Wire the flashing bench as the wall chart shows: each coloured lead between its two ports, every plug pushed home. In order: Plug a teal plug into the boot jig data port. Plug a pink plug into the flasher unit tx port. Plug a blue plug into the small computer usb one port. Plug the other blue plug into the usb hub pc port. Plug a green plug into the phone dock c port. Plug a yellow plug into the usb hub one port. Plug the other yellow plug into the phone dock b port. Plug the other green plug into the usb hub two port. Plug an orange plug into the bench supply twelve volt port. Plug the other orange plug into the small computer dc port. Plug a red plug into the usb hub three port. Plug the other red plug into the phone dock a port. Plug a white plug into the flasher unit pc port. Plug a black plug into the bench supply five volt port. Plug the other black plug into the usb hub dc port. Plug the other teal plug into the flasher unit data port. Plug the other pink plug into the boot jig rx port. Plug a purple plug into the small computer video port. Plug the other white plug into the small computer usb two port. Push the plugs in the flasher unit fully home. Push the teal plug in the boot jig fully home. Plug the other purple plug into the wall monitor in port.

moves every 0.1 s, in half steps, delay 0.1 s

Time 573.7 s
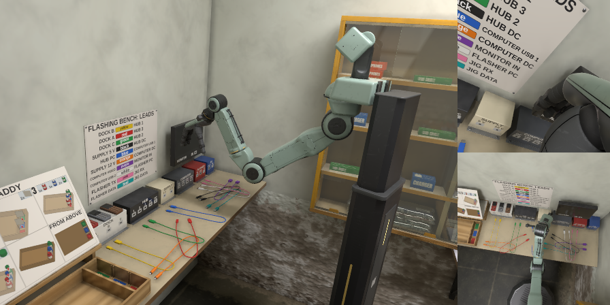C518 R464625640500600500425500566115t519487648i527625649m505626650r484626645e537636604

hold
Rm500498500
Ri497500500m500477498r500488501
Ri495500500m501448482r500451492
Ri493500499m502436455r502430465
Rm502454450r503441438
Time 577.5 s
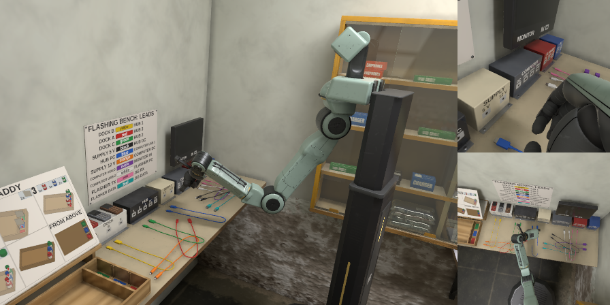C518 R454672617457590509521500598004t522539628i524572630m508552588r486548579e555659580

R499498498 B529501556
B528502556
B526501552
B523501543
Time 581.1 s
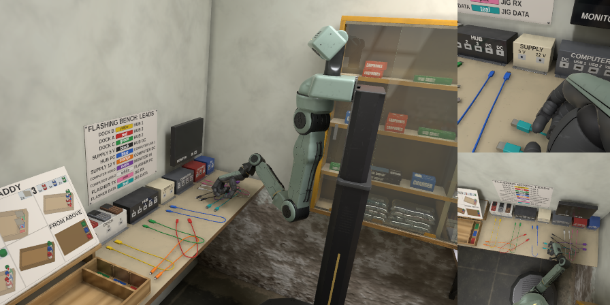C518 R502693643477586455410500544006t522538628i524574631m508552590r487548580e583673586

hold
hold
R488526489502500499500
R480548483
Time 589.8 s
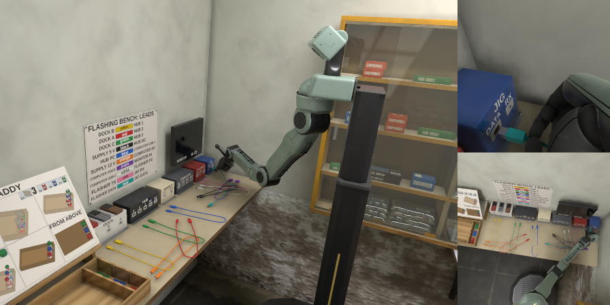C518 R494697750445581518542508590000t523545628i525563631m508553579r486551570e557654634

R500500500504500501500
R496500501507500502500
R490502503
R489502505m500500499
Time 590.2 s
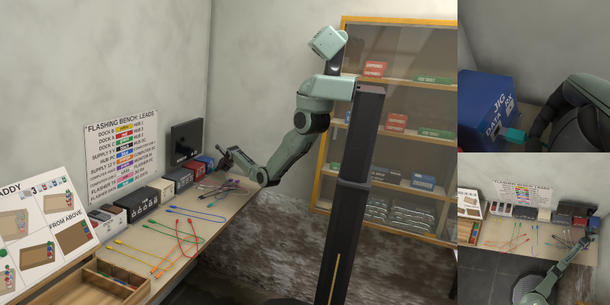C518 R493697750444580521542506591000t523545629i525563631m508553579r487551570e557655634

R491500505
hold
R498498501
Rm500500501r500500501
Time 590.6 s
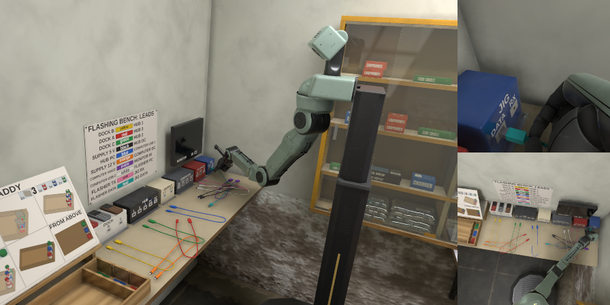C518 R492697751444580521542506591000t523545629i525563631m508553578r487551570e556654634

Rm500500502
R495500504m500500503r500499502
R489500505r500499502
R485498506m500499502r500499502
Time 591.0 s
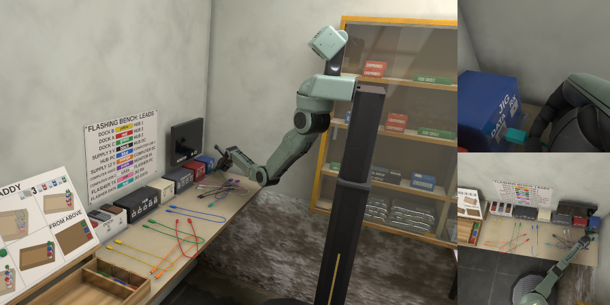C518 R492697751444580521542506591000t522545629i525563631m508553580r487550571e556654635

R483498505i501496498
R483498505t502505498i501495498m500500501
R481498506i501495497m500500499r500500499
R475498507
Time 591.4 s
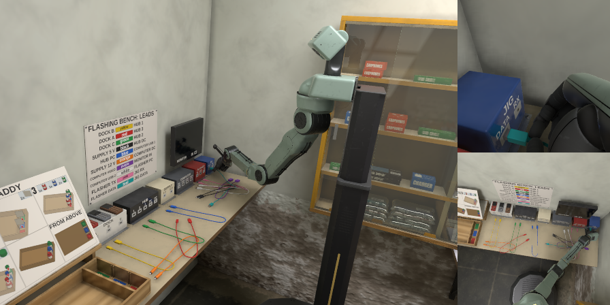C518 R490697752444580521542506590000t521545628i525563631m508552582r487549573e555653636

R473496508t502506498i501493497m500500498r500501498
R475498506t502507498m500501498
hold
Rt503508497i502492496m500501498r500501498
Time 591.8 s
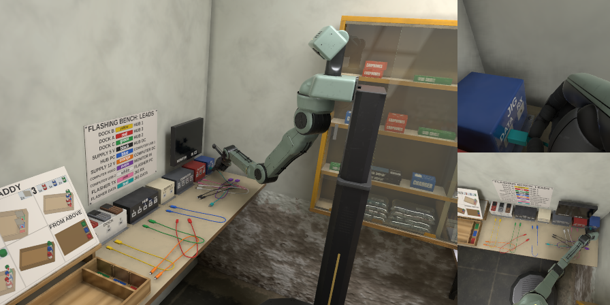C518 R489697752444580521543506590000t521545628i525563630m508553580r487550571e554652637

hold
Rt503509496i502491495m500500497r500501497
R483498505t502508497i501493496m500500499r500500499
R492498502t501502498i499500498m500499504r500498504
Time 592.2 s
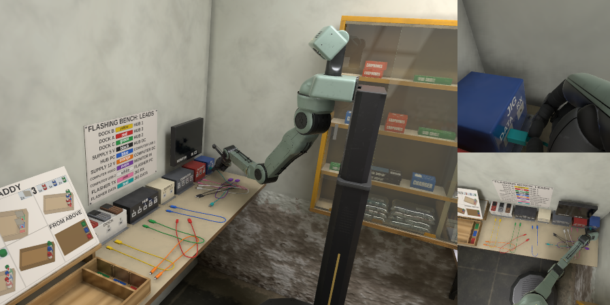C518 R489697752444580521543506590000t521545628i526563630m508554578r487551569e554652637

R498498501t501496500i499508500m499501508r500499508
R499500502t501493501i499510501m499499511r500498510
Rt501492502i498511502m500498506
R501498504t500496501i498509502m500499505r500499504
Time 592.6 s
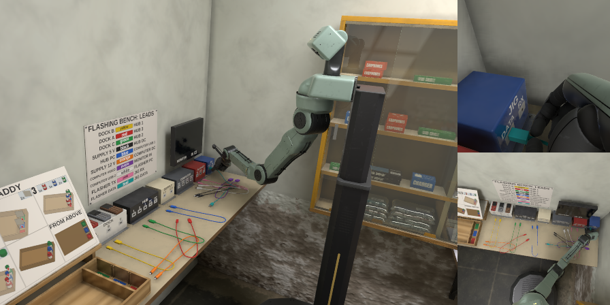C518 R489697752444580521542506591000t522542628i525568629m508553585r487550576e554652636

Rt500499500i499502500
R502500499500502500500
Ri500498500
hold
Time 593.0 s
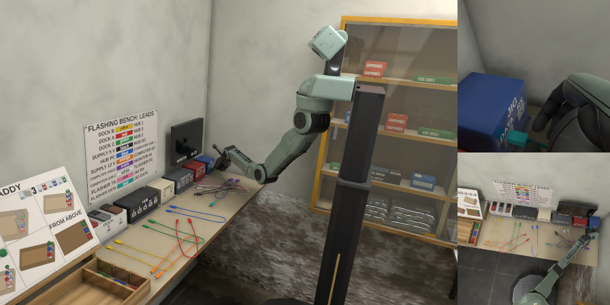C518 R489697752444580521542506590007t522538629i524576631m508552590r487549580e554652636

R498498501
R496500499
R498500499
hold
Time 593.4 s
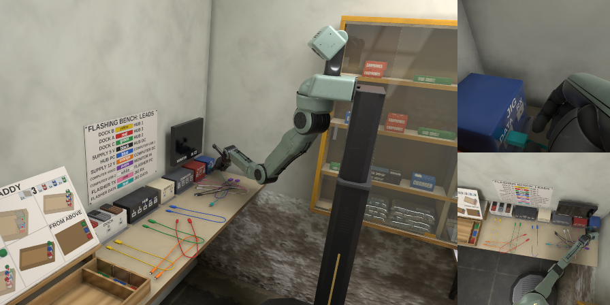C518 R489697752444580521543506590006t522538628i524575631m508552590r487549580e554652636

hold
hold
hold
hold
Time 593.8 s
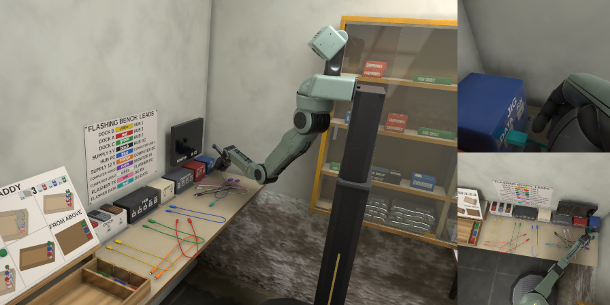C518 R489697752444580521543506590006t522538628i524575631m508552590r487549580e554652636

hold
hold
hold
hold
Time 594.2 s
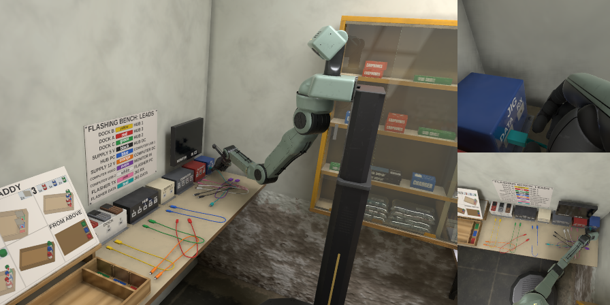C518 R489697752444580521543506590006t522538628i524575631m508552590r487549580e554652636

hold
hold
hold
hold
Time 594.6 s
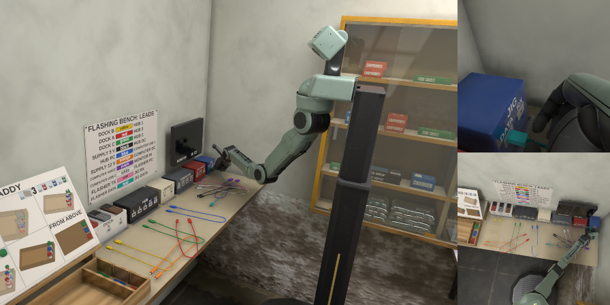C518 R489697752444580521543506590006t522538628i524575631m508552590r487549580e554652636

hold
hold
hold
hold
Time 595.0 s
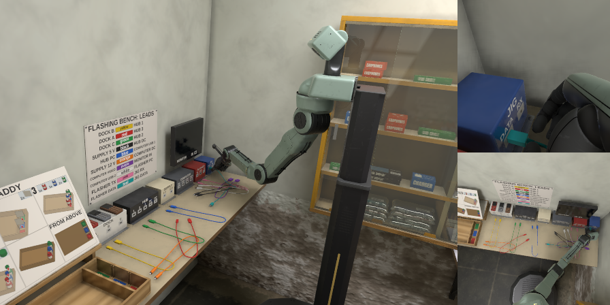C518 R489697752444580521543506590006t522538628i524575631m508552590r487549580e554652636

hold
hold
hold
hold
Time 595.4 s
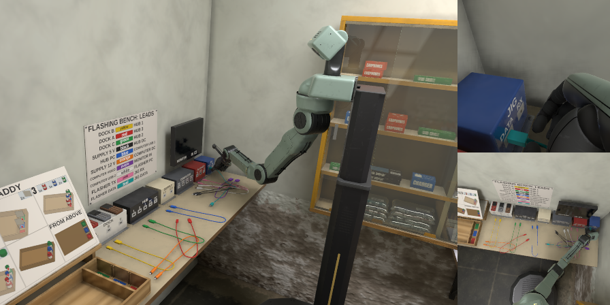C518 R489697752444580521543506590006t522538628i524575631m508552590r487549580e554652636

hold
hold
hold
hold
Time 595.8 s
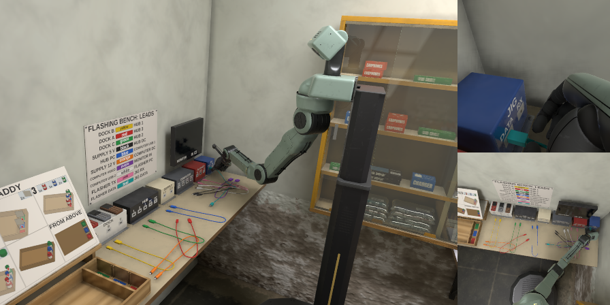C518 R489697752444580521543506590006t522538628i524575631m508552590r487549580e554652636

hold
hold
hold
hold
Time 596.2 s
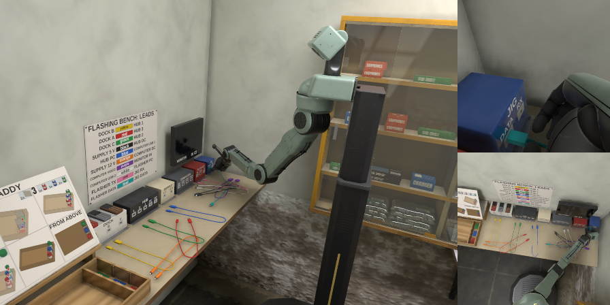C518 R489697752444580521543506590006t522538628i524575631m508552590r487549580e554652636

hold
hold
hold
hold
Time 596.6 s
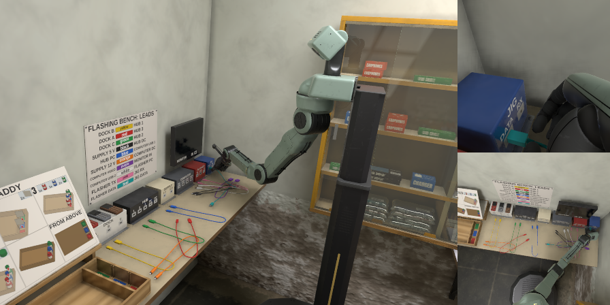C518 R489697752444580521543506590006t522538628i524575631m508552590r487549580e554652636

hold
hold
hold
hold
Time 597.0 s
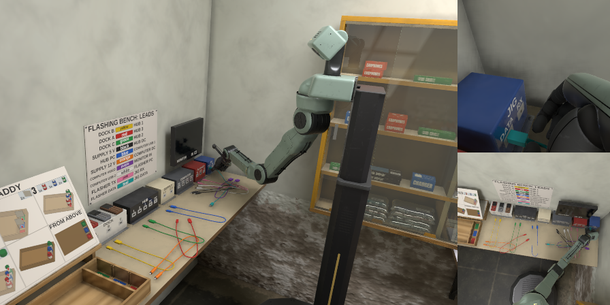C518 R489697752444580521543506590006t522538628i524575631m508552590r487549580e554652636

hold
hold
hold
hold
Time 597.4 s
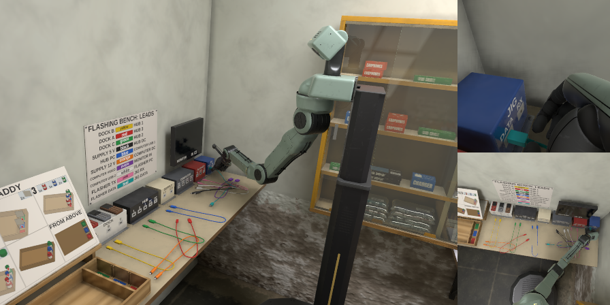C518 R489697752444580521543506590006t522538628i524575631m508552590r487549580e554652636

hold
hold
hold
hold
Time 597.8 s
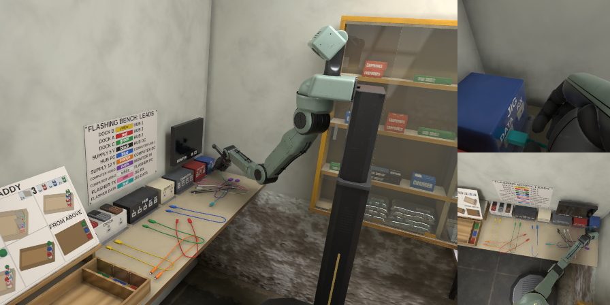C518 R489697752444580521543506590006t522538628i524575631m508552590r487549580e554652636

hold
hold
hold
hold
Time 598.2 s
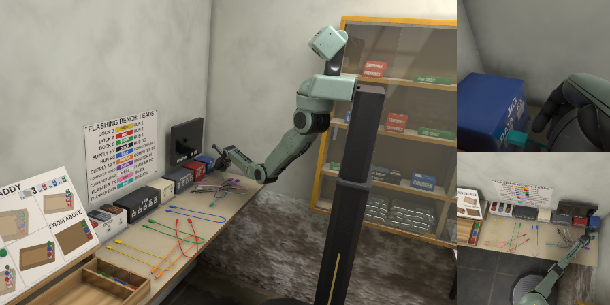C518 R489697752444580521543506590006t522538628i524575631m508552590r487549580e554652636

hold
hold
hold
hold
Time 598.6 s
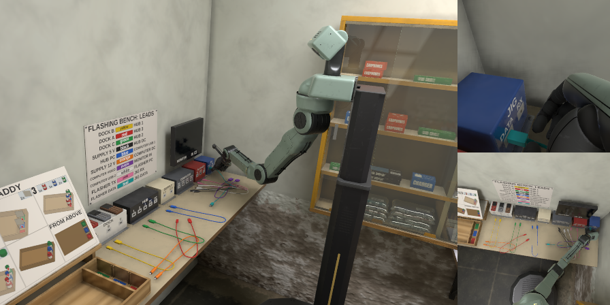C518 R489697752444580521543506590006t522538628i524575631m508552590r487549580e554652636

hold
hold
hold
hold
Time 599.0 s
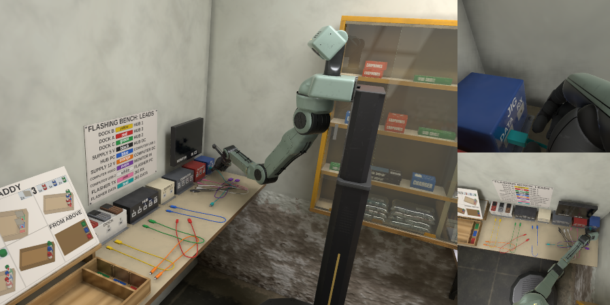C518 R489697752444580521543506590006t522538628i524575631m508552590r487549580e554652636

hold
hold
hold
hold
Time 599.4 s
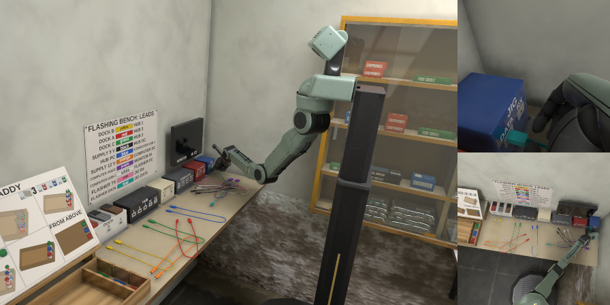C518 R489697752444580521543506590006t522538628i524575631m508552590r487549580e554652636

hold
hold
R502484499t500497500i500502499
R507468496t500494500i499506499
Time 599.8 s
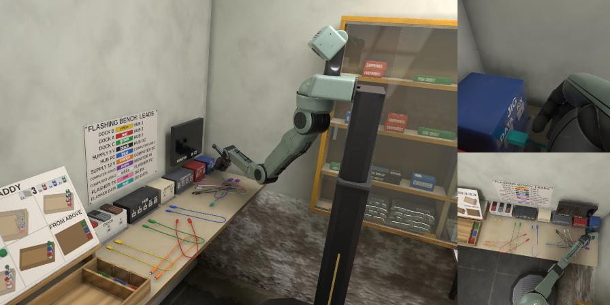C518 R489697752444580521543506590006t522538628i524575631m508552590r487549580e554652636

R518456490500498500500t500494500i499506500
R525454480500496500500
R507472460501482498500
R480496441500466494500
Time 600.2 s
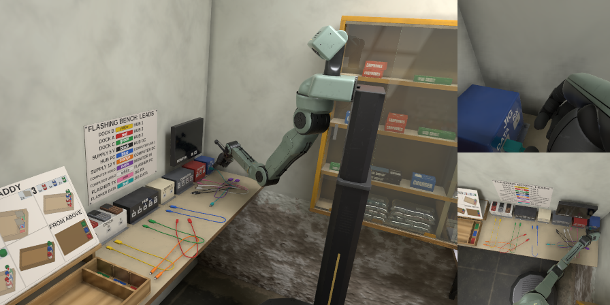C518 R493688750444580521542505591015t522532628i523581631m508552590r487549580e557654634

R467510431500458492500
R466510429500456494500
R466508429501456496500
R466508429501456496500
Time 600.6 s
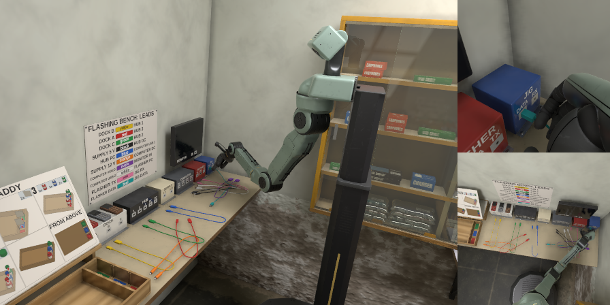C518 R487689735444583506515503599016t522532628i523581631m508552590r487549580e560659628

R466510429502456493500
R467516431503454495500
R471532444503456495500
R480544460503460495500
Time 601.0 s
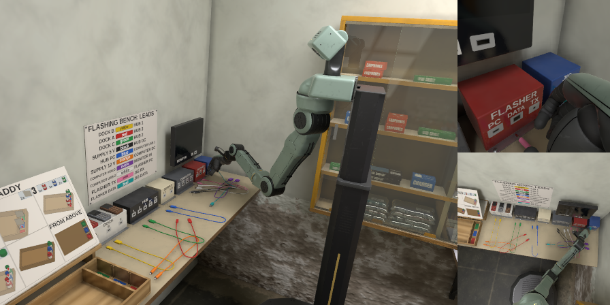C518 R481691719449586490482501598016t522532628i523581631m508552590r487549580e562662623

R489532478501474498500
hold
hold
hold
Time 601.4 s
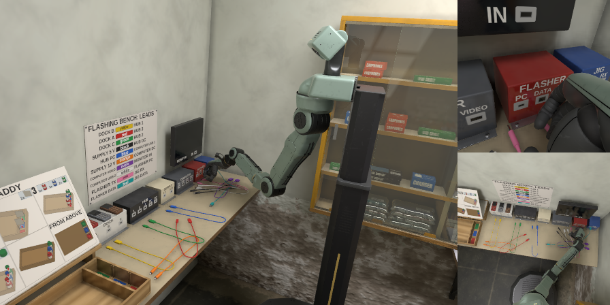C518 R478697713454587482464500593016t522532628i523581631m508552590r487549580e562662623

hold
hold
R481524491
R466544483
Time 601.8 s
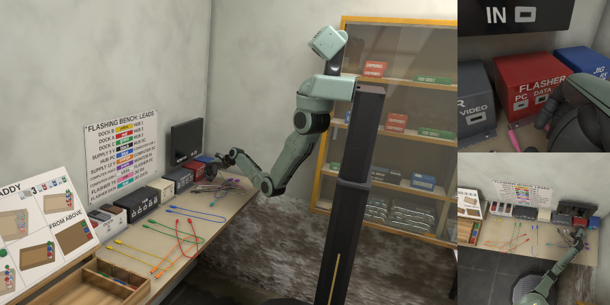C518 R478697713454587482464500593016t522532628i523581631m508552590r487549580e562662623

R473544487
R491532497
R500516500
hold
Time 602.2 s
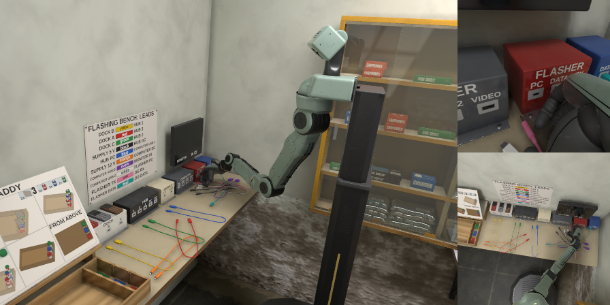C518 R473705711454587482464500593016t522532628i523581631m508552590r487549580e561662622

hold
hold
R502506499498500501500
Rt499502501i500497500
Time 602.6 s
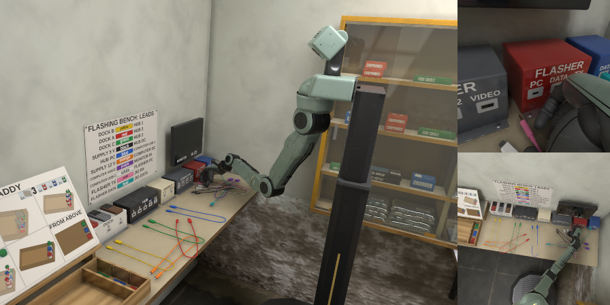C518 R473705711454587483464500593015t523532628i523581631m508552590r487549580e561662622

Rt500504501i501495500
Ri501495500
Rt500504500i501495500
Ri500495500
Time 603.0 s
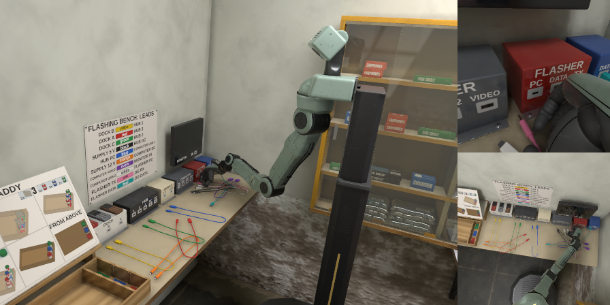C518 R474705711454587482464500593011t523535629i524577631m508552590r487549580e561662622

Ri500495500
Rt499502500i500495500
Rt499503500i501495500
Rt499503500i501495500
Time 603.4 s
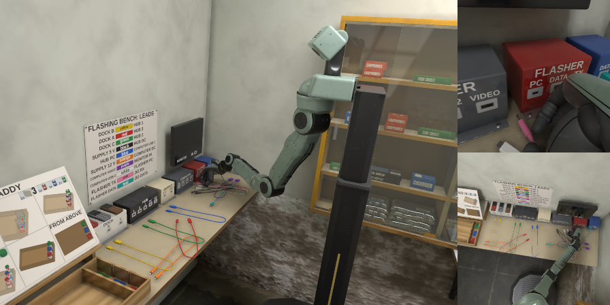C518 R474705711454587482464500593005t523537629i524571631m508552590r487549580e561662622

Rt499504500i500495500
Rt499504500i500495500
Rt499504500i500495499
Rt500505500i501495499
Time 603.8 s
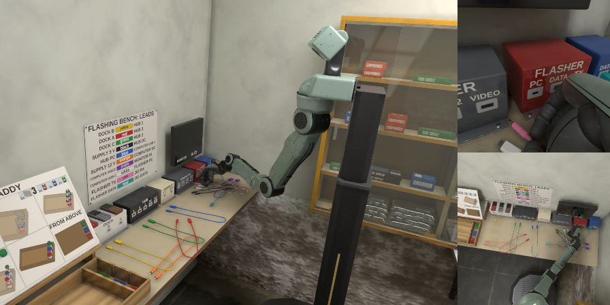C518 R474705711454587482464500593000t523541629i525565631m508552590r487549580e561662622

Rt500505500i501495499
Rt499505500i500500499
Rt499500499i500499499
Rt500502498i501497498m500500499r500500499
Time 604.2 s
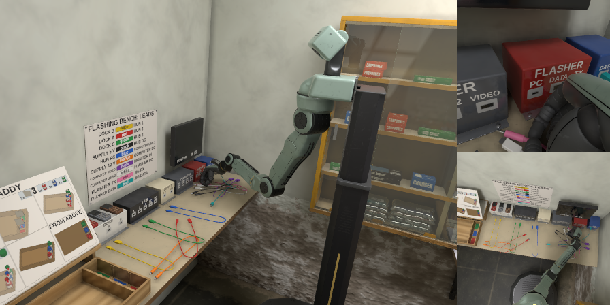C518 R474705711454587482464500593000t523545629i525562631m508552590r487549580e561662622

Rt500504497i501494497m500500496r500500496
Rt500505498i501494497
R501504498t500507497i501493496m500500496r500500496
R499496498t501509496i502491495m500500496r500500497
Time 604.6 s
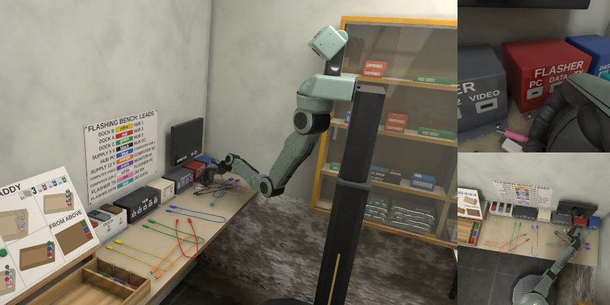C518 R474705711454587482464500593000t523544629i525562631m508553587r486549577e561662622

R499486498m500500496r500500497
R500470500t500508496i501492495m500500496r500500497
R502454501500502500500t500506497i499494496m500500496r500501497
R506434507500514500500t500504498i499495497m500500496r500501497
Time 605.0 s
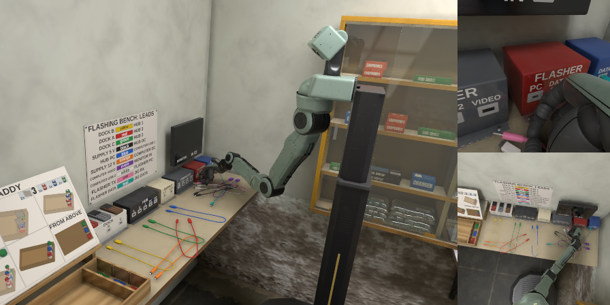C518 R474702711454587482464500593000t523545629i527562631m508553582r486549573e561662622

R512428513500526500500t501505498m500500497r500501497
R528448529500538500500t501506497i501494496m500501497r500501497
R543474546500544500500t501507497i501493496
R550490554500546500500t501508496i501492495r500501498
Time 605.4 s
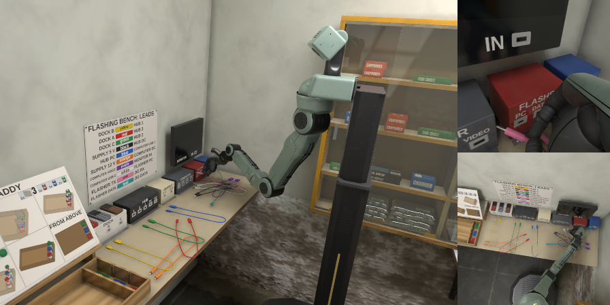C518 R477689715451587491482500598000t522545629i525562631m508553577r486550569e560662621

R550498556500546500500t501509496r500501499
R548500557499546498500t501510495i502491494
R548500555499548498500
R550500554501548498500
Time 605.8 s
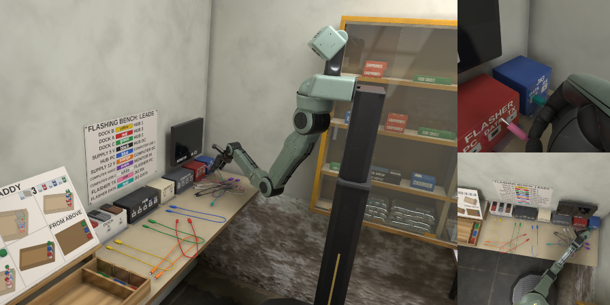C518 R487688727451587507516501599000t522545629i525562631m508554576r486551567e560661623

R551500558501544498500
R557500564501536498500
R560504570501526498500
R563516573
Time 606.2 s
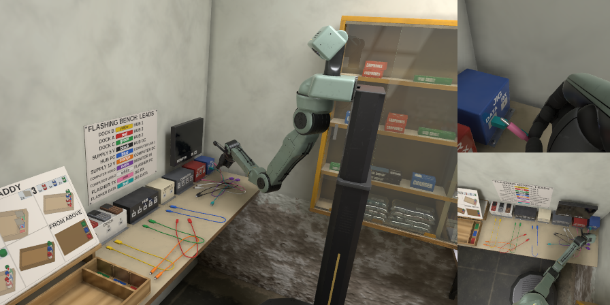C518 R498688741456587522546500589000t522545629i525562631m508554576r486551567e557658628

R552526570500504500500
R504534555
R459534537
R454526520
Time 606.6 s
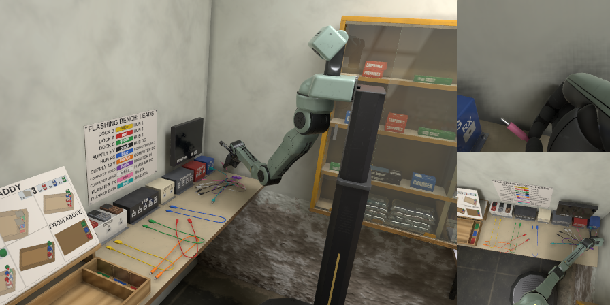C518 R507693756457587524551501586000t522545629i525562631m508554576r486551567e558653637

R473514508
R490504503
R498500501t501507497i501493496
Rt501504498i501495497
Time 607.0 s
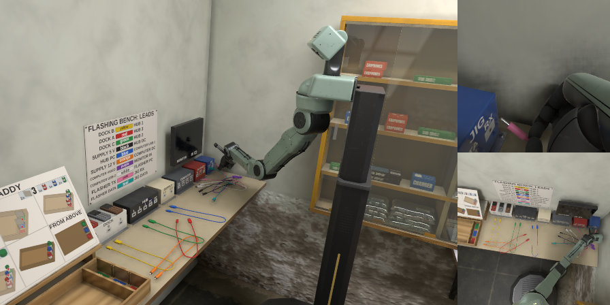C518 R500697759457587525551500586000t522545629i525562631m508554576r486551567e554648641

hold
hold
Rt501505498r500500501
hold
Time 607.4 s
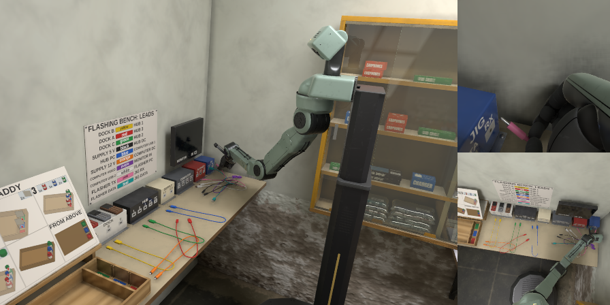C518 R500697759457587525551500586000t522545629i525562631m508554576r486551567e554648641

hold
hold
hold
hold
